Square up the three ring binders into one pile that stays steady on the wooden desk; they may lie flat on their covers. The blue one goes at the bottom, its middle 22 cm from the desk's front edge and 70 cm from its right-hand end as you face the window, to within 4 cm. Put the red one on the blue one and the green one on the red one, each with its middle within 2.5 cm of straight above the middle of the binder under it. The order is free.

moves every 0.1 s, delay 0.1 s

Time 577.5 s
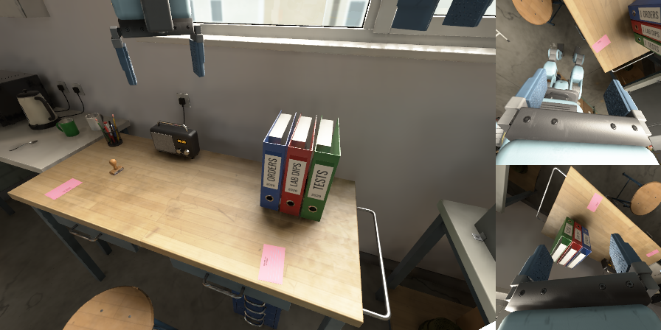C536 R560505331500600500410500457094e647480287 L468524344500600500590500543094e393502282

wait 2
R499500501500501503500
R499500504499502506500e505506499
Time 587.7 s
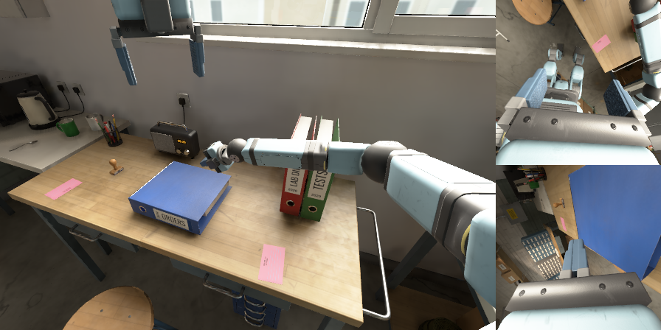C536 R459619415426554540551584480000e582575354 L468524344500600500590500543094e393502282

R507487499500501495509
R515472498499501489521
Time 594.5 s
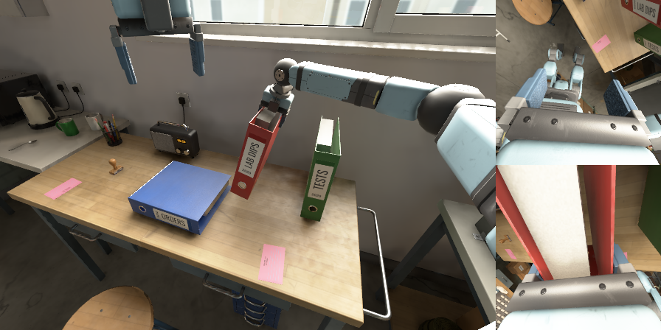C537 R518586433479595523590528467072e603543354 L468524344500600500590500543094e393502281

R449496485505500517500e491510503
R449499485504501517500e489512503
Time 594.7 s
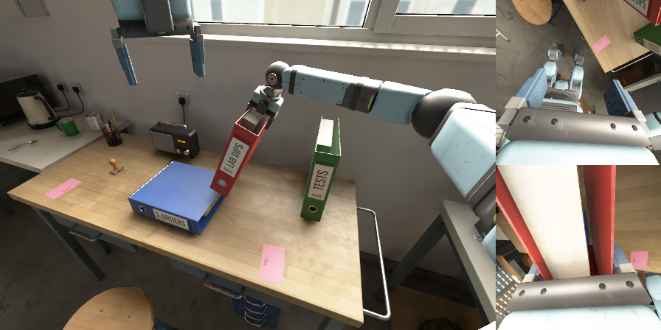C537 R507586430467590527585541468072e601546355 L468524344500600500590500543094e393502281

R450504485504501518500e490515502
R450506486505500519500e489515502
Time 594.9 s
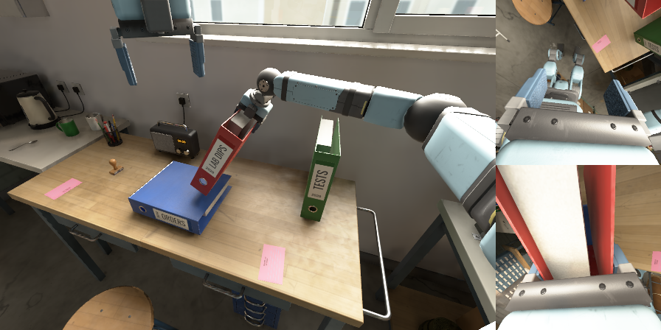C537 R495586428457584531579552468072e598548356 L468524344500600500590500543094e393502281

R451510485505500518500
R452513485504500518500
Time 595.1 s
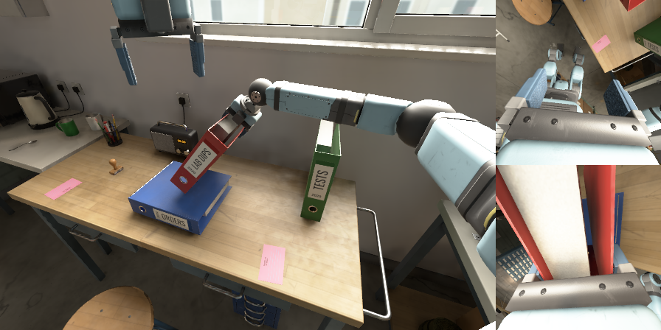C537 R484589425446576536571564471072e596551356 L468524344500600500590500543094e393502281

R453516486504500518500
R455519488505500518500
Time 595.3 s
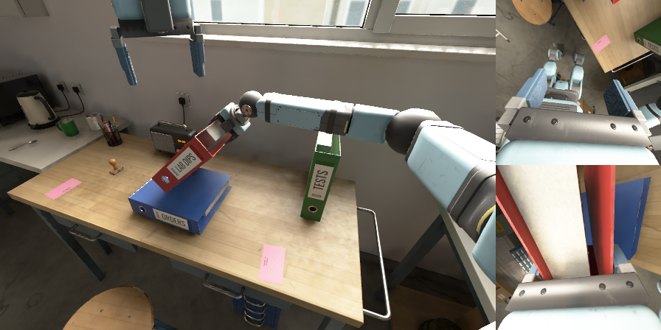C537 R473593422437568539562573472072e592556357 L468524344500600500590500543094e393502281

R458524490505500518500
R462528491504499517500
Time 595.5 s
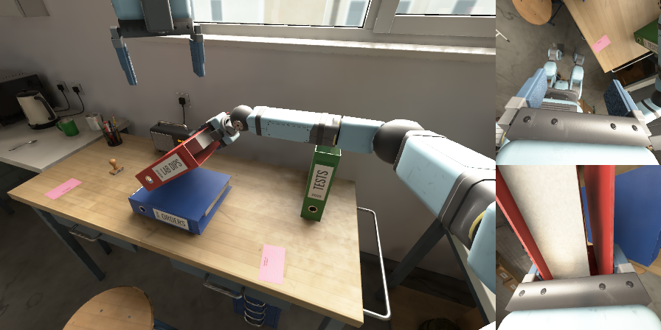C537 R463598420430557543552582475072e587563356 L468524344500600500590500543094e393502281

R470528494503499514500
R480527496503500512500
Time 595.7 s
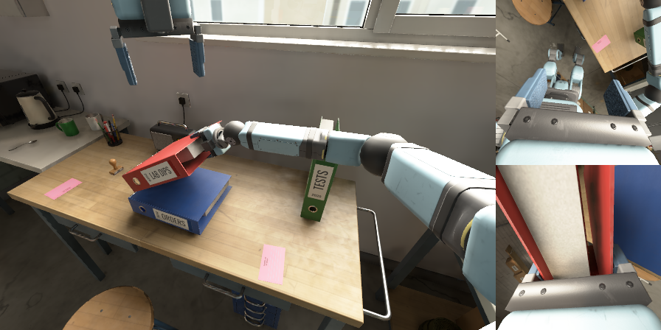C537 R455606419425549544544587478072e581571355 L468524344500600500590500543094e393502281

R494531496503500512500
R505535493503499512500
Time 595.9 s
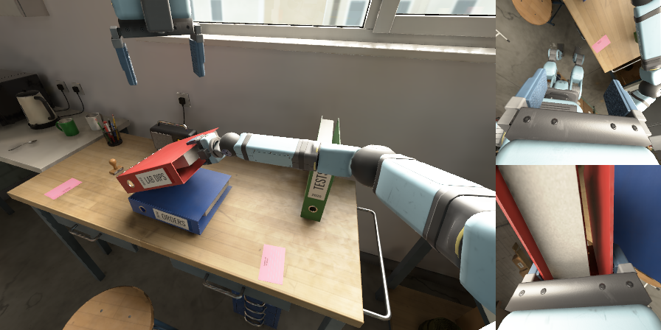C537 R452613419422543546538590479072e577578353 L468524344500600500590500543094e394502281

R510533493503499510500
R508525495503500509500
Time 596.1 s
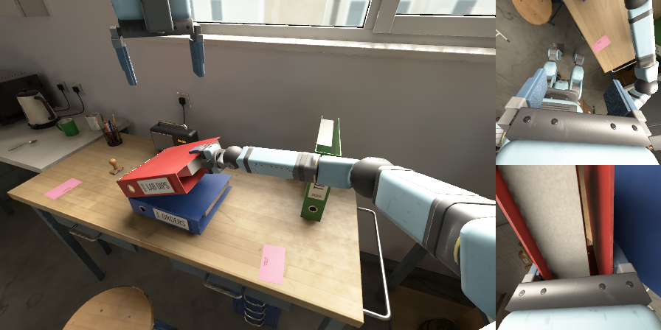C537 R453622418419537546532593481072e577584351 L468524344500600500590500543094e393502281

R504514496502500506500
R501505497
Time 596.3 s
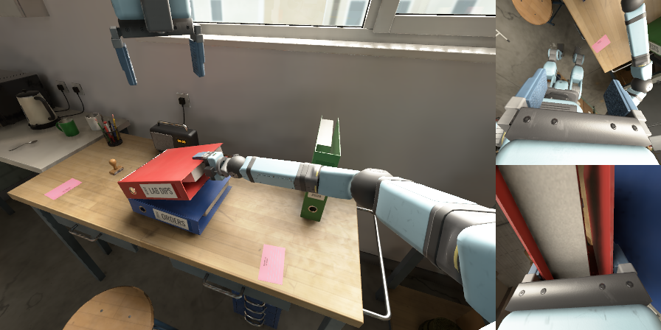C537 R454626417417530547525595484072e578591347 L468524344500600500590500543094e393502281

R499500498
hold
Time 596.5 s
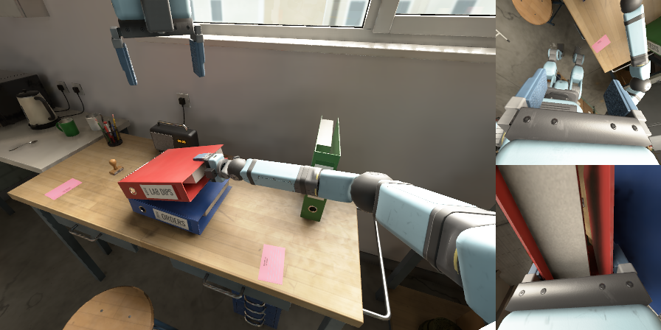C536 R455627417417529547525596484072e578593347 L468524344500600500590500543094e393502281

R500500499500500500522
R500500499
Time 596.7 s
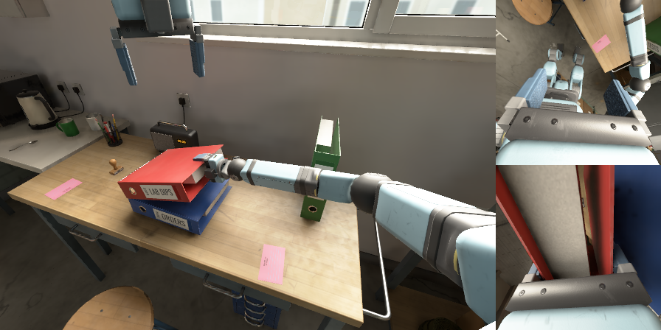C536 R454627417417529547524596484072e578593346 L468524344500600500590500543094e393502281

hold
hold
hold
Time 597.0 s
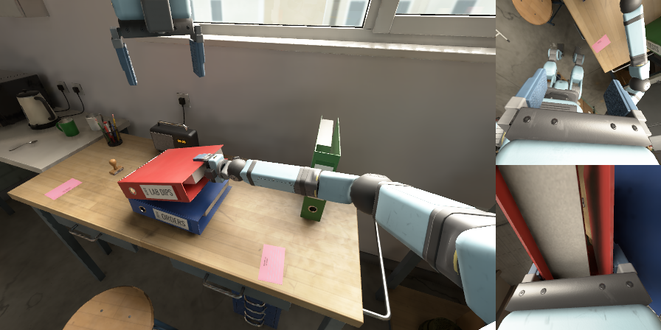C536 R454627417417529547524596484072e578593346 L468524344500600500590500543094e393502281

hold
hold
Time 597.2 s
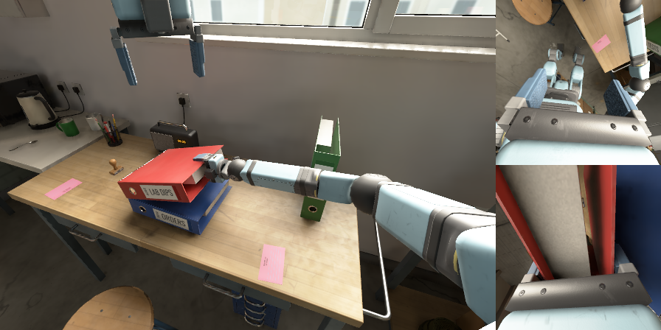C536 R454627417417529547524596484085e578593346 L468524344500600500590500543094e393502281

hold
R500500499499500498500
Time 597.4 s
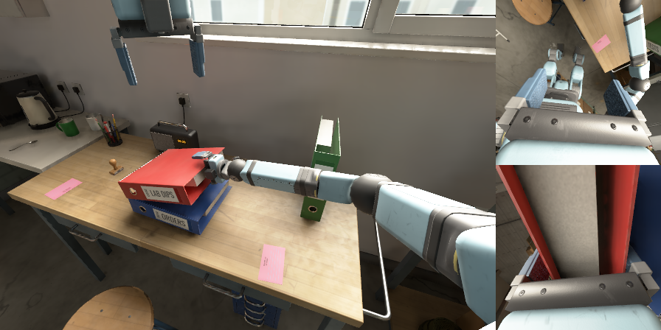C536 R454627417417529547524596484094e578593346 L468524344500600500590500543094e393502281

R502508499497500494500
R505516498495499489500
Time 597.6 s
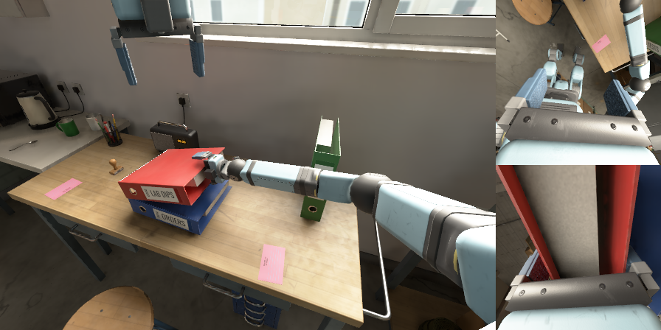C536 R454628417417531547526595484094e578593346 L468524344500600500590500543094e393502281

R509521496494499486500
R513522495494500486500
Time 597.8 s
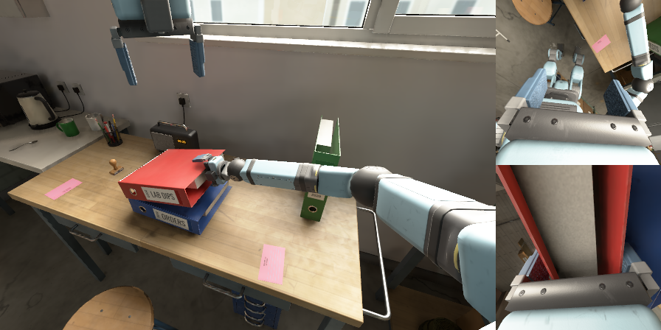C536 R456632417420539545534592481094e577589349 L468524344500600500590500543094e393502281

R515519493495500489500
R517515492497500492500
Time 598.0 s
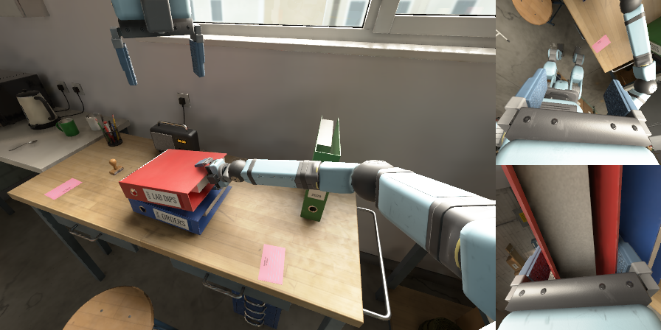C536 R459637415424548543542588477094e578586350 L468524344500600500590500543094e393502281

R517509492498500494500
R516505492
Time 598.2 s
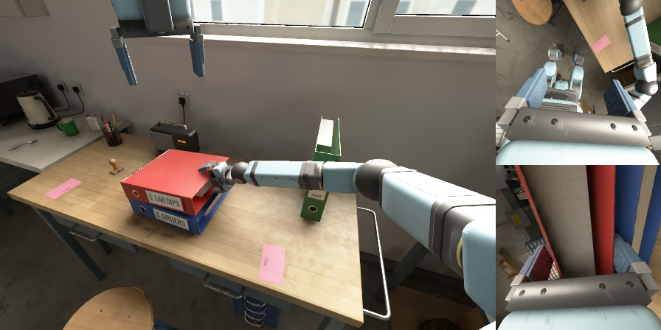C536 R462641414426552543546585476094e580585350 L468524344500600500590500543094e393502281

R517502492499500498500
R518497492499499498500
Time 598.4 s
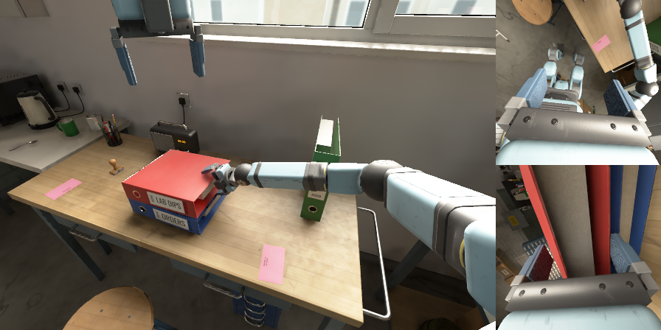C536 R466642412427554542548584475094e583586349 L468524344500600500590500543094e393502281

R518484493497499495500
R518474494496499490500
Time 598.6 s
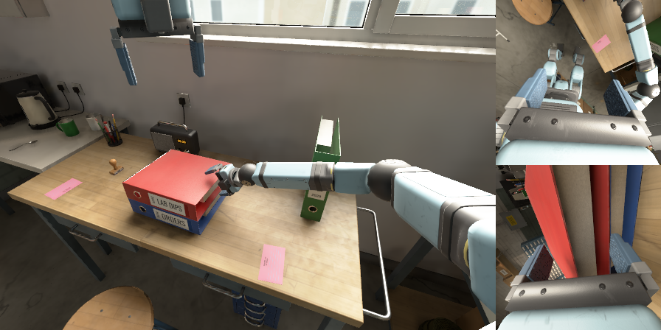C536 R470640411428556542550583475094e587585349 L468524344500600500590500543094e393502281

R521465496495499486500
R527461497495498484500
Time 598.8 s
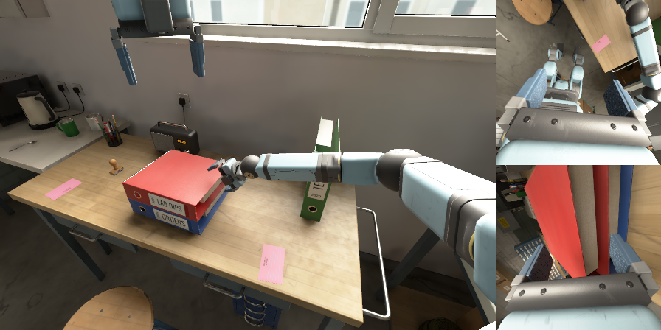C536 R474633410433563539557578473094e591579351 L468524344500600500590500543094e393502281

R531460499495498483500
R534461501494499484497
